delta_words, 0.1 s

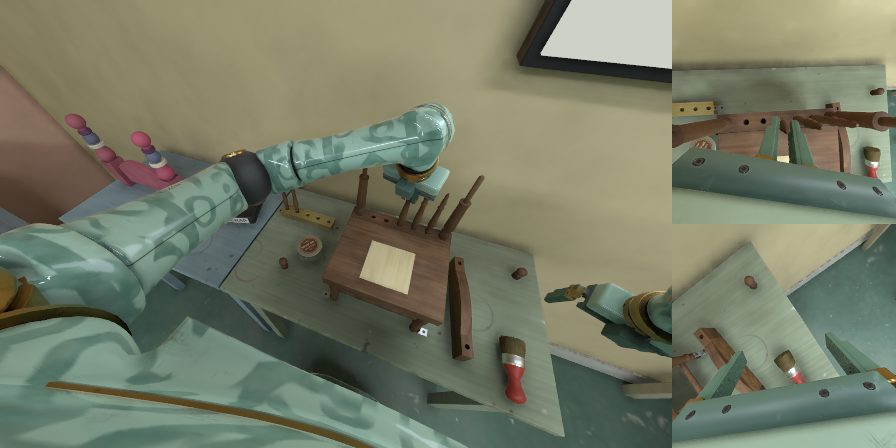R 491 457 127, 23 94 26, 73 1 -68, 110. L 173 369 374, 23 92 32, 80 1 -60, 14. Base. Head 21 52. Camera 649, 0 78 62, 100 0 0

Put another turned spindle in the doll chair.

R right 1 away 2 tipaway 0 L left 1 up 3 near 3 tipaway 0 open 12 B500500500
